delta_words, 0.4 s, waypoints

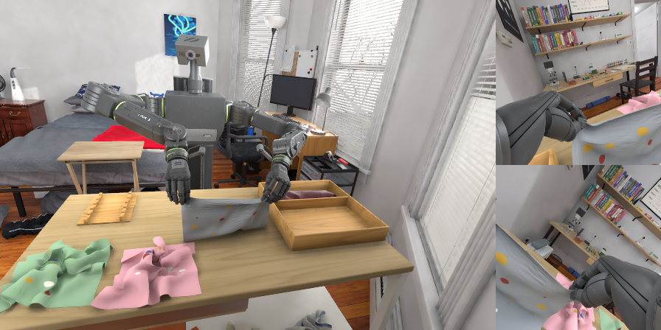R -143 359 603, 15 95 -28, 24 -31 -92, 0, tips 11 36 104, 18 42 106, 3 39 106, -11 39 102, -24 40 92. L 79 353 644, -44 81 -38, -24 30 92, 0, tips 15 -43 101, 19 -50 107, 3 -40 103, -11 -39 102, -23 -41 92. Base. Camera 499, 3 37 93, 100 -8 0

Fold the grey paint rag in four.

R right 3 down 7 near 6 tipaway 0t508538474i497476487m502487492r500500500l500500500 L right 4 down 20 near 12 tipaway 1 cw 6t503474481i496527487m501505497r500500500l500499500 B500500500
